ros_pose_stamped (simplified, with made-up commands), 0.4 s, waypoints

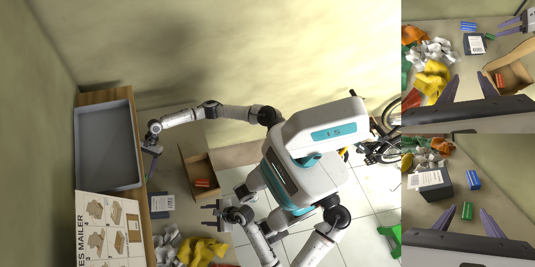R 658 -357 857, 52 48 -71, 68 -74 0, 73. L 473 -9 952, 43 -38 -82, -37 -90 23, 56. Base. Camera 625 217 2235, -21 -42 -88, -91 42 2
right_pose: {position: {x: 0.6583, y: -0.3571, z: 0.8575}, orientation: {x: -0.862, y: -0.335, z: -0.355, w: 0.138}}
right_gripper: {position: 0.0729}
left_pose: {position: {x: 0.4728, y: -0.0089, z: 0.9520}, orientation: {x: 0.941, y: -0.151, z: 0.256, w: 0.162}}
left_gripper: {position: 0.0563}
base: {forward: 0.0000, left: 0.0000, turn_left: 0.000}

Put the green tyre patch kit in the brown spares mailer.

right_pose: {position: {x: 0.6815, y: -0.3355, z: 0.8047}, orientation: {x: -0.862, y: -0.332, z: -0.356, w: 0.139}}
right_gripper: {position: 0.0589}
left_pose: {position: {x: 0.4729, y: -0.0089, z: 0.9520}, orientation: {x: 0.941, y: -0.151, z: 0.256, w: 0.162}}
base: {forward: -0.0003, left: 0.0000, turn_left: 0.000}
